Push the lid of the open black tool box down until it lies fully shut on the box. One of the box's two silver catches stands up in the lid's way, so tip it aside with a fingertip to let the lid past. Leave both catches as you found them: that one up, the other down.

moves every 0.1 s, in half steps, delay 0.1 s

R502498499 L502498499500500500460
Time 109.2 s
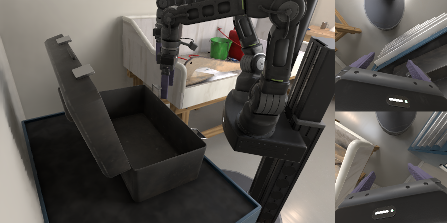C532 R501596554500600500480500402110e585521545 L509596450500600501481501402110e589512427

L506492499498502501460
L513484500496504502460
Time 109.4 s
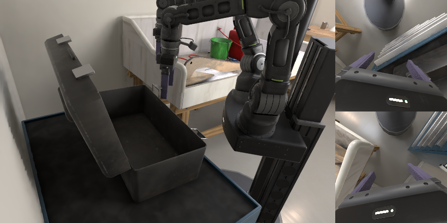C532 R501596553500600500480500402110e585521545 L510595450500600500480500402109e589512426

L519472497495510503460
L522462490491518505468e519502464
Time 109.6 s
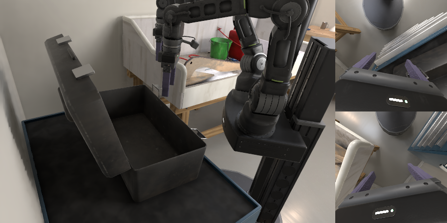C532 R501596553500600500480500402110e585521545 L511593450499600498477498403091e591512422

L523456488486522508500e537496496
L516452480481530511500e552492538
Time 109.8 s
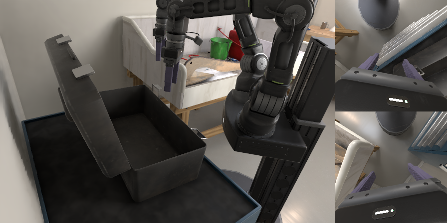C532 R501596553500600500480500402110e585521545 L513588449496600494469493405073e594512421

L507450471477540512500e558492557
L493458465474544514500e551496556
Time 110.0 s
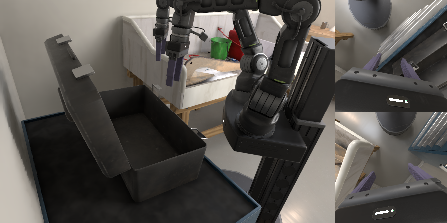C532 R501596553500600500480500402110e585521545 L514584447491599489459486410068e598511424

L482468462471544514500e542500552
R502500499 L472476461473544513500e536504549
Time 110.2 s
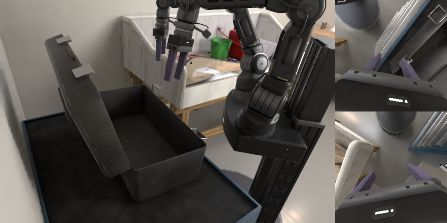C532 R501596554500600500480500402110e585521545 L512580443483597481446475420068e604510430

L467480461474544514500e534506545
L467484465475540513500e531506540
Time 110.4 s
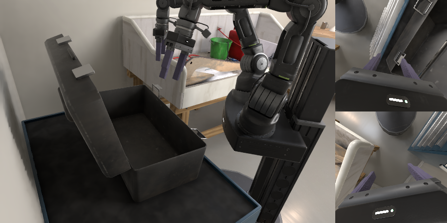C532 R501596554500600500480500402110e584521545 L509578438475594475435465433068e608511435

L470488471479536511500e526508538
L478492476484526509500e518506529
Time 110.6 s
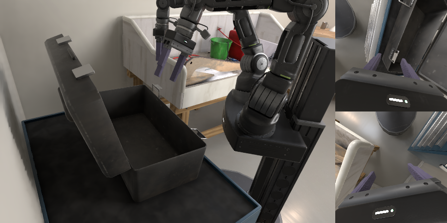C532 R501596554500600500480500402110e585521545 L504576434465589471426454450068e612512442

L487494484490516507500e511504517
L493496492496508505500e507502508
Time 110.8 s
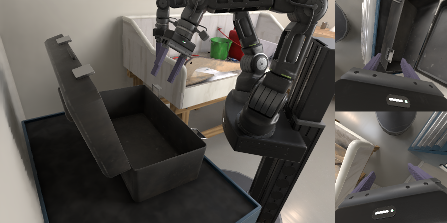C532 R501596554500600500480500402110e585521545 L502576432461587470424451457068e614512443

hold
hold
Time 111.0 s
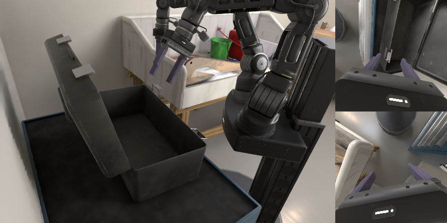C532 R501596554500600500480500402110e585521545 L502576432460586470424450458068e614513444

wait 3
L504498498
hold
hold
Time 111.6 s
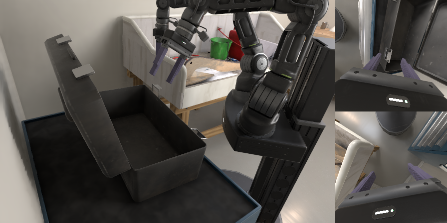C532 R501596554500600500480500402110e585521545 L502576432460586470424450458068e614513444

hold
L504510498
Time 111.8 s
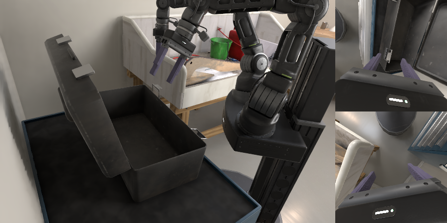C532 R501596554500600500480500402110e585521545 L502576432460586470424450458068e614513444

L504522498
L503534501
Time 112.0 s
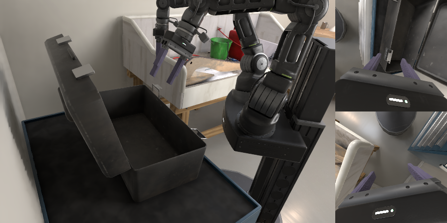C532 R501596554500600500480500402110e585521545 L502578432460586470424450458068e614513444

L501544502
L500546500
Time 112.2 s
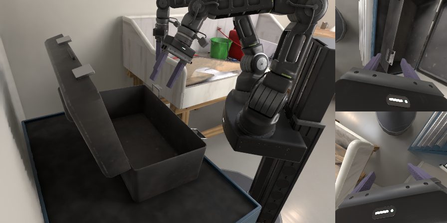C532 R501596554500600500480500402110e585521545 L502583432460586470424450458068e614513445

L502542499
L512528505
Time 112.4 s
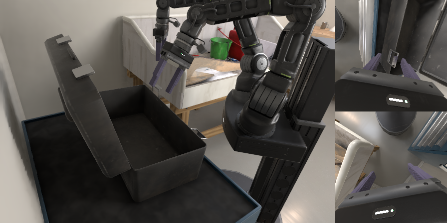C532 R501596554500600500480500402110e585521545 L502587432460586470424450458068e613513445

L521514509
L525506512
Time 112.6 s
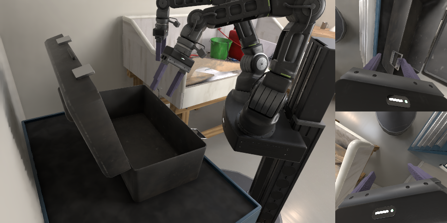C532 R501596554500600500480500402110e585521545 L504590433460586470424450458068e615513446

L527506512
L522504511
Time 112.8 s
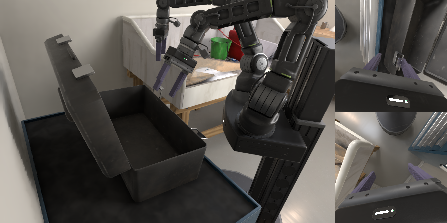C532 R501596554500600500480500402110e585521545 L507590435459586470424450458068e617514447

L515504508
L508502502
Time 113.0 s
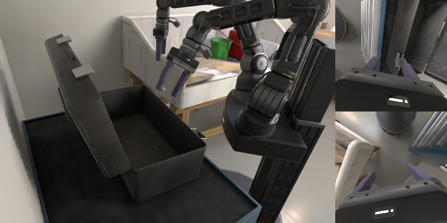C532 R501596554500600500480500402110e585521545 L508591436460586470424450458068e619514448

L504500500
hold
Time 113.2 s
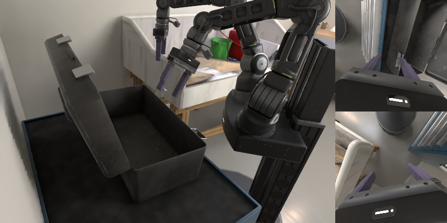C532 R501596554500600500480500402110e585521545 L509591436460586470424450458068e619514448

hold
L500486496
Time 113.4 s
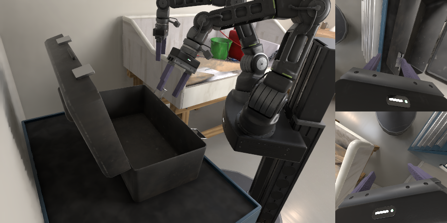C532 R501596554500600500480500402110e585521545 L509591436460586470424450458068e619514448

L498468492e504502507
L494444485499500503500e506504515
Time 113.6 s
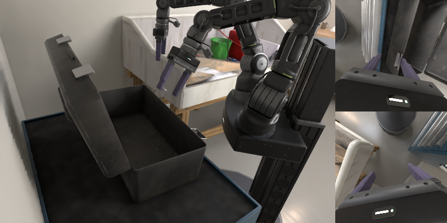C532 R501596553500600500480500402110e585521545 L508588435460586470424450458068e619514448

L487424475e503506521
L474416464500502504500e486500508
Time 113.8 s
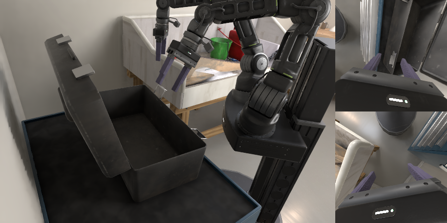C532 R501596554500600500480500402110e585521545 L507580433459586470425449458068e620515450

L462416450500502504500
L451424440498502505500
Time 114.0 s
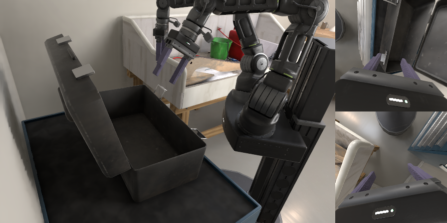C532 R501596554500600500480500402110e585521545 L502571428457585470425448459068e617514449

L443436433498500505500
L438444429499500507500
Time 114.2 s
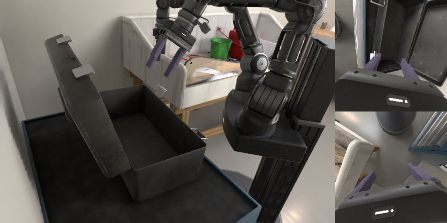C532 R501596554500600500480500402110e585521545 L498565422456585470426447459068e614513447

L435448426499502507500
L435448426499502507500
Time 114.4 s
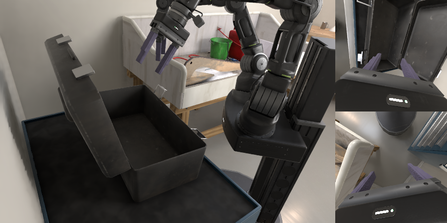C532 R501596554500600500480500402110e585521545 L489558412454584471427445459068e605511440

L434450429498502505500
L433450432498502505500
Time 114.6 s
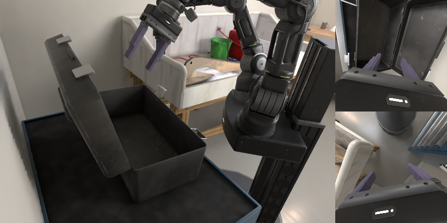C532 R501596553500600500480500402110e585521545 L481552404452583471427444460068e597511434

L434452433499502507500
L444458439499502507500
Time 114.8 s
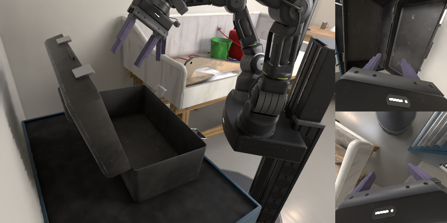C532 R501596553500600500480500402110e585521545 L474547397451582471428443460068e590512426

L453462448499500507500
L455466454498502505500
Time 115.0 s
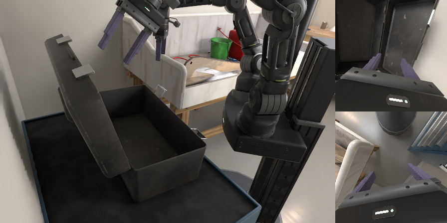C532 R501596553500600500480500402110e585521545 L469543390449581471429441460068e584513424

L448476451498502505500
L440486439499502507500
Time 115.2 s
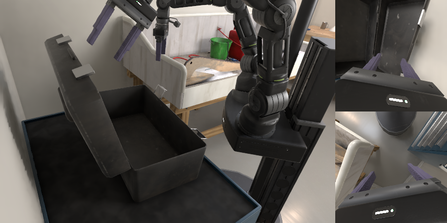C532 R501596553500600500480500402110e585521545 L463540385448580471430440461068e576515425

L438502436500502509500
L440522437500502509500
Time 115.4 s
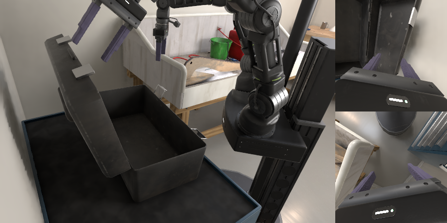C532 R501596553500600500480500402110e585521545 L456540378445579472431438462068e567519424

L454528450499502507500
L471522468
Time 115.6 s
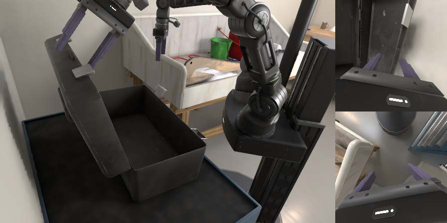C532 R501596553500600500480500402110e585521545 L451543372444578472432437462068e561522422

L485512485
L495504496499500503500
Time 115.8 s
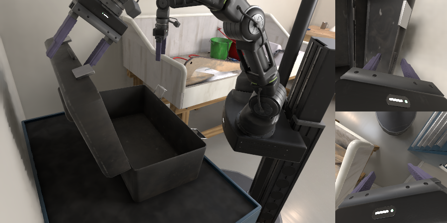C532 R501596553500600500480500402110e585521545 L449545370443577472433436462068e559524421

hold
hold
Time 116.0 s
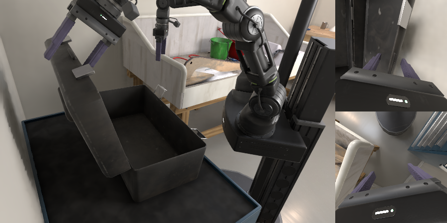C532 R501596553500600500480500402110e585521545 L448545370443577472433436462068e560524421

hold
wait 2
L504496503
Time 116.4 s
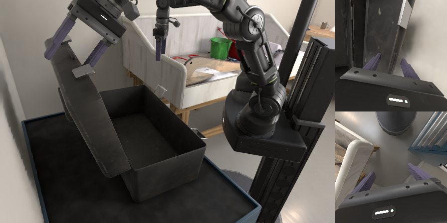C532 R501596553500600500480500402110e585521545 L448545370442577472433436462068e560523421

hold
L504498503
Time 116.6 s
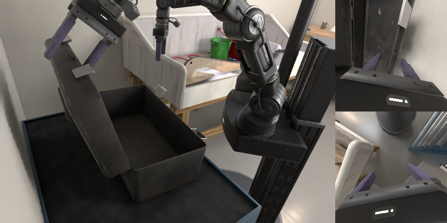C532 R501596553500600500480500402110e585521545 L449545370442577472433436462068e560523421

hold
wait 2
Le493502513
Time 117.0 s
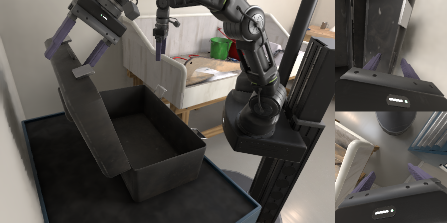C532 R501596553500600500480500402110e585521545 L449545370442577472433436462068e560523421

Le488504520
Le488506520
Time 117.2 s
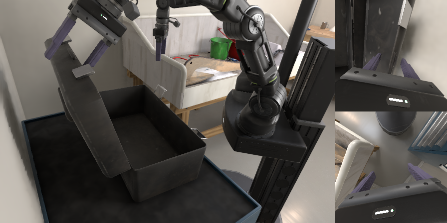C532 R501596553500600500480500402110e585521545 L449545370442577472433436462068e559523424

Le489506517
L502502499
